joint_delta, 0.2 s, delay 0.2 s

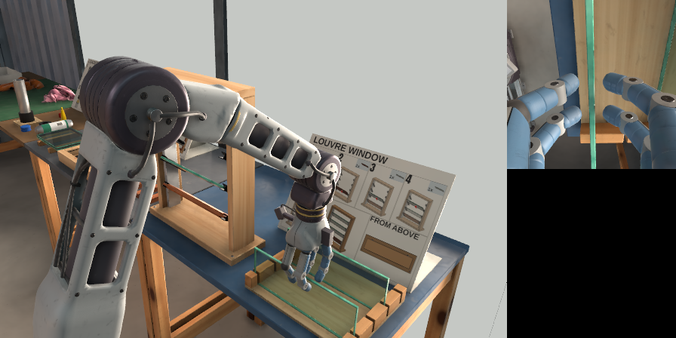R joints 40 15 110 0 56 -7, 682 -310 104, -1 0 -100, 84 -55 -1, 22, tips 19 -19 147, 18 19 147, -18 19 147, -18 -19 146. Torso joints 262. Camera -37 -341 676, 89 18 -41, 20 -98 0

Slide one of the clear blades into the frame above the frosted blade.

R500508512500478500499t500501500i500499500m500499500r500500500
